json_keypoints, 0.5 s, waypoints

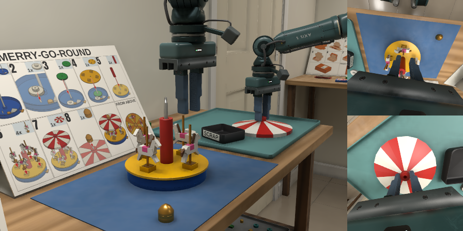R 480 -416 46, -1 0 -100, 26 97 -1, 25. L 441 38 157, 0 0 -100, 13 99 0, 24. Base. Camera 56 610 293, 58 -79 -22, -81 -59 -1
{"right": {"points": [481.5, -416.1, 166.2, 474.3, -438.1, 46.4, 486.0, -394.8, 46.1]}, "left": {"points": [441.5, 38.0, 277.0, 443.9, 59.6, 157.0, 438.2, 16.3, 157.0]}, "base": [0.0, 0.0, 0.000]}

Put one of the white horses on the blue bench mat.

{"right": {"points": [482.3, -415.6, 174.2, 472.6, -447.2, 54.4, 489.4, -384.7, 54.1]}, "left": {"points": [442.7, 33.5, 257.6, 442.7, 55.1, 137.6, 441.6, 11.4, 137.6]}, "base": [-0.2, -0.2, 0.000]}
